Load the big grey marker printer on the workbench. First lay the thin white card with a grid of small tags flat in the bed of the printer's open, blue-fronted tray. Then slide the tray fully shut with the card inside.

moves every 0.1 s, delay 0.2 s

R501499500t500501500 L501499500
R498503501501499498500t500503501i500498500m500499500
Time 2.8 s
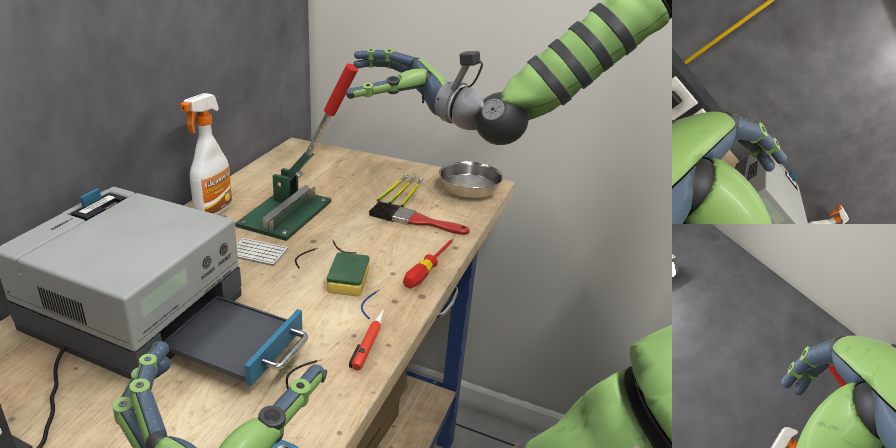C530 R512573507401501513512487598118t515472641i523610644m506610644e639523472 L482594355510500599599503490118t515527641i523390644m506390644e564527296

R493508502503497495500t500512504i500491501m500494500
R486517505505494491500t500501501i500498500m500497500
R479524507507491486500
R475529509509489484500
R473530509510489482500
R472531508510489482500
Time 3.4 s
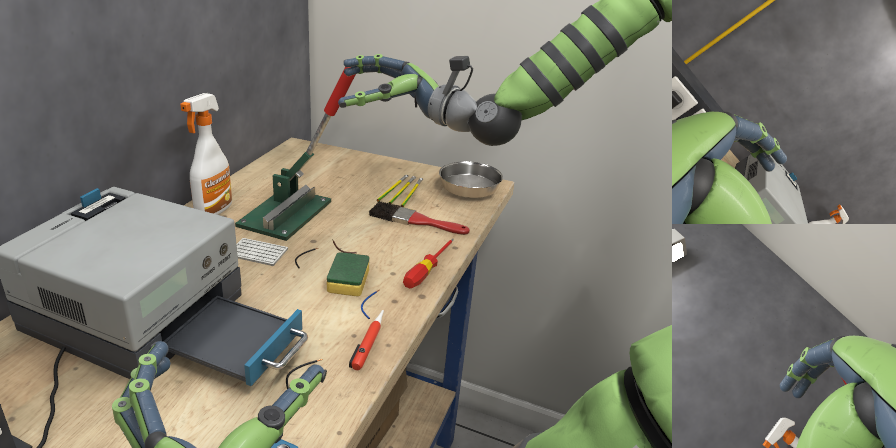C530 R507578508401509507506482598114t515477643i523606644m506607644e636524473 L482594355510500599599503490118t515527641i523390644m506390644e564527296

R472531508509489482500
R471531508509488482500
R471531508509488482500
R471531508510489482500
R471531509510489482500
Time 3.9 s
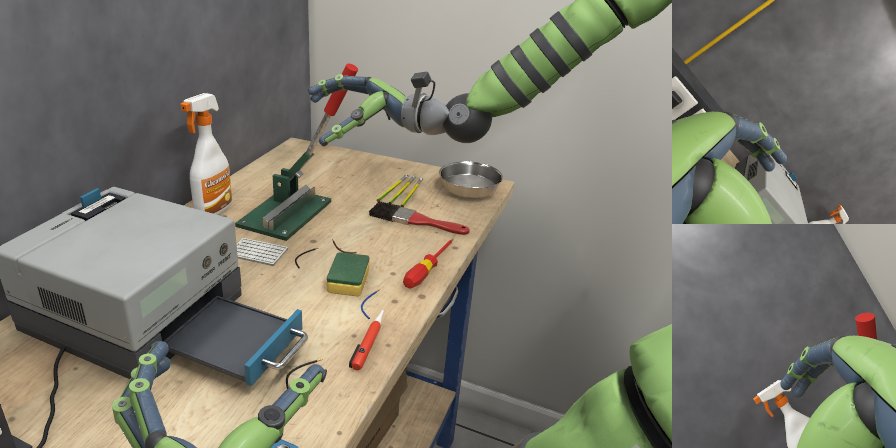C530 R495593511406534494483470594117t515475642i523608644m506607644e626528477 L482594355510500599599503490118t515527641i523390644m506390644e564527296

R471531508510489482500
R470531508509489482500
R470531507509489483500
R470531507509489483500
R471531507510489483500
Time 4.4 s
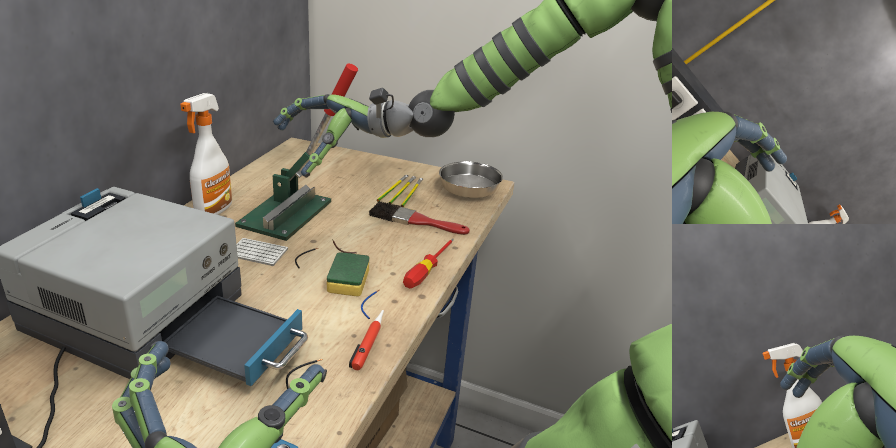C530 R483608514420559486459465584117t515475642i523608644m506607644e615533481 L482594355510500599599503490118t515527641i523390644m506390644e564527296

R471530506510489482500
R472529505510489482500
R473528505509489482500
R475527505509489483500
R476527504509488483500
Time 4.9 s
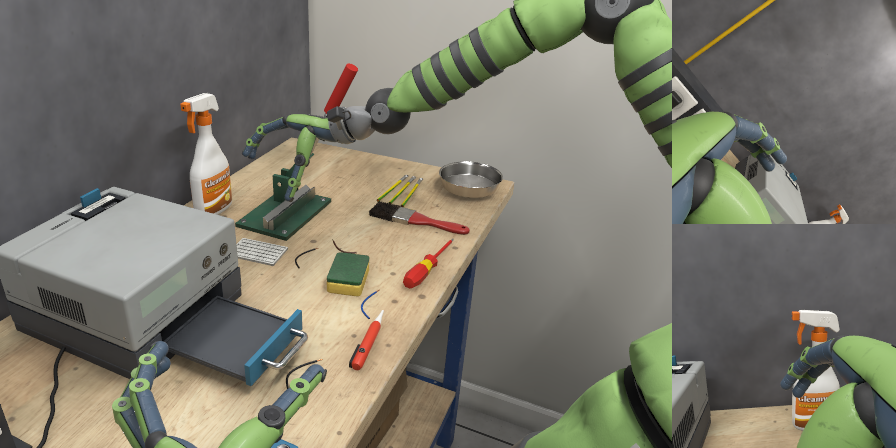C530 R471623516441579484437467571117t515475642i523608644m506607644e600542482 L482594355510500599599503490118t515527641i523390644m506390644e564526296

R477526504510488483500
R478526503510489482500
R479525503510489482500
R480525503510489482500
R481524503509489484500
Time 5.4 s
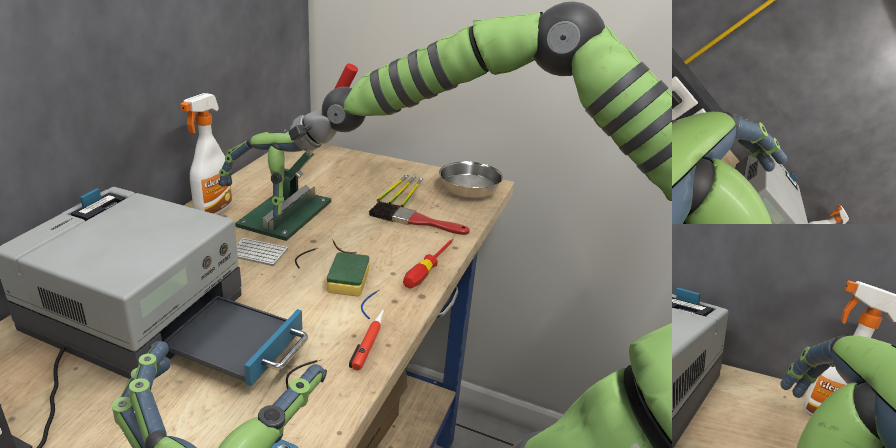C530 R462635518466593488419477555117t515475642i523608644m506607644e586554483 L482594355510500599599503490118t515527641i523390644m506390644e564526296

R483523503509490485500 L502499500
R485519502507492487500
R488515501506493490500
R493509500504496493500
hold
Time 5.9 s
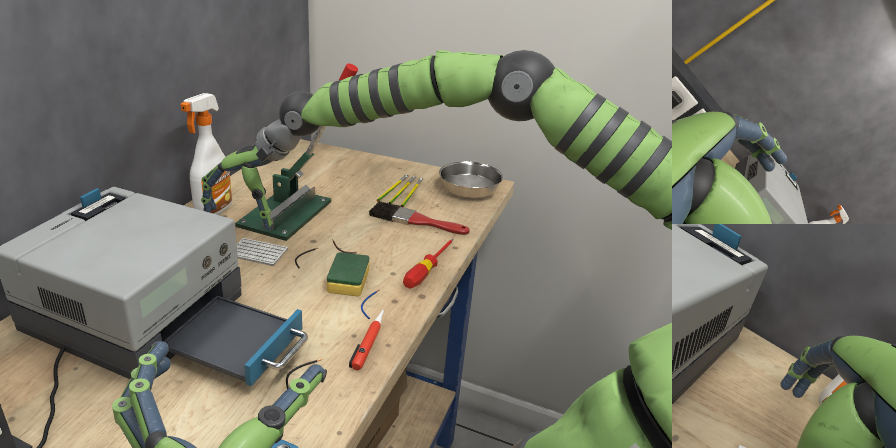C530 R455646520491600498408492539117t515475642i523608644m506607644e572571481 L482594355510500599599503490118t515527641i523390644m506390644e564526296

hold
hold
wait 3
R502498500
hold
hold
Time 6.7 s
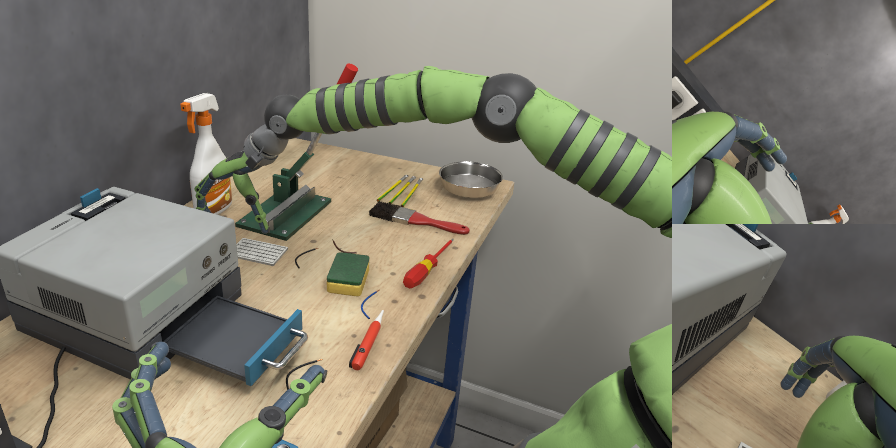C530 R453649520497600501407497536117t515475642i523608644m506607644e568578480 L482594355510500599599503490118t515527641i523390644m506390644e564526296

hold
R501499501500500501500
R500501503501500504500
R499504506503500507500
R498509510505500512500
R497513512506500515500
R498520513506500516500
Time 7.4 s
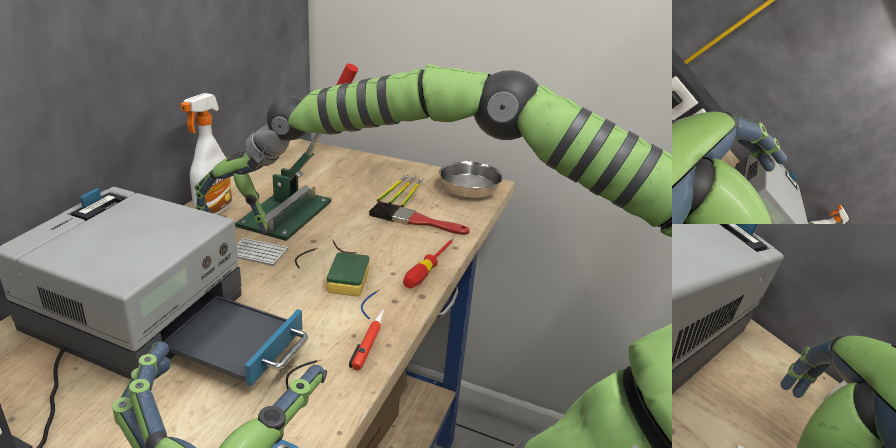C530 R452649521494600502407493536117t515475642i523608644m506607644e569576481 L482594355510500599599503490118t515527641i523390644m506390644e564526296

R498526512505500514500
R499526508504500510500
R500519502
R503510490
R506504479
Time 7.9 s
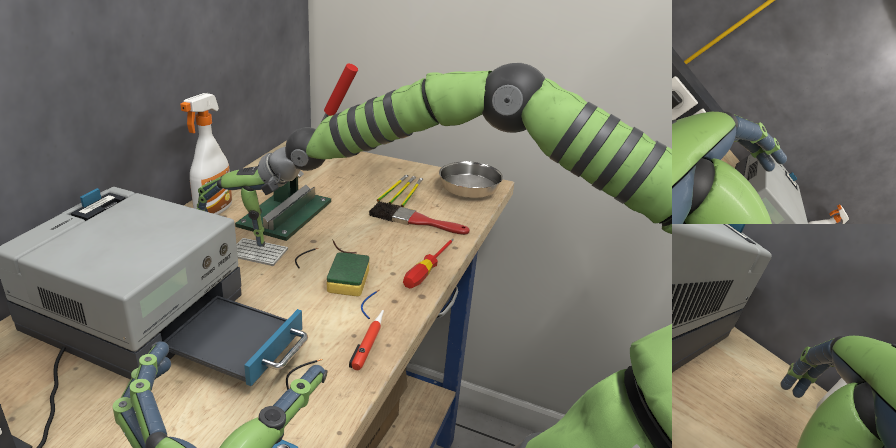C530 R450657526474596510410472535117t515475642i523608644m506607644e571575483 L482594355510500599599503490118t515527641i523390644m506390644e564526296

R508504471
R509504469
R509504468
R509503470t503499500
R507498478
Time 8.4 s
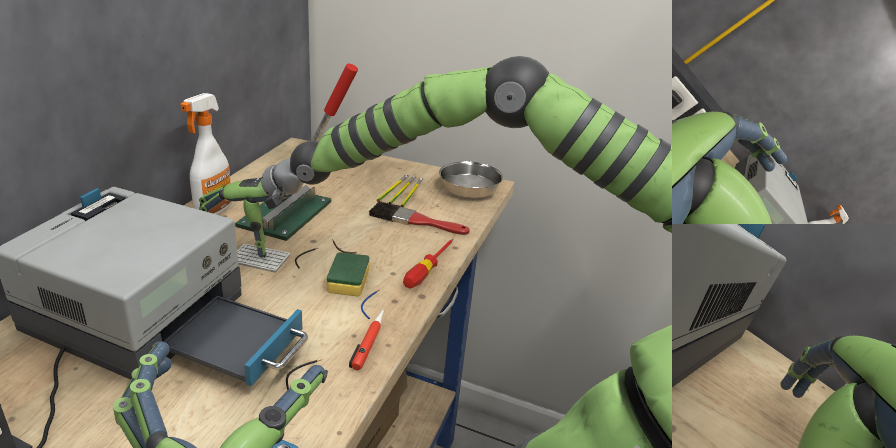C530 R451659519473596511411471534117t513475642i523608644m506607644e570570477 L482594355510500599599503490118t515527641i523390644m506390644e564526296

R507493488
R514491492500501500500t503500500
R524492490t501500500
R533495487499500499500t499500500
R534497487
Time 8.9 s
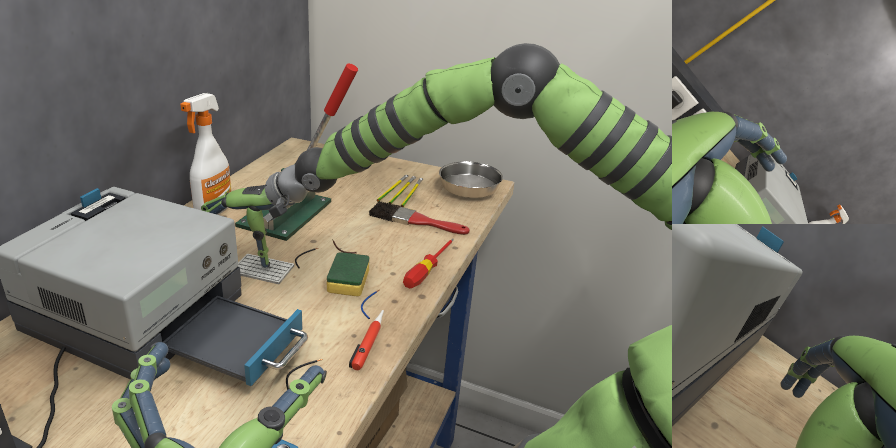C530 R454658511473596511411471534118t516474642i523608644m506607644e570564470 L482594355510500599599503490118t515527641i523390644m506390644e564527296

R525498492
R514498495500500499500
R505499499
hold
hold
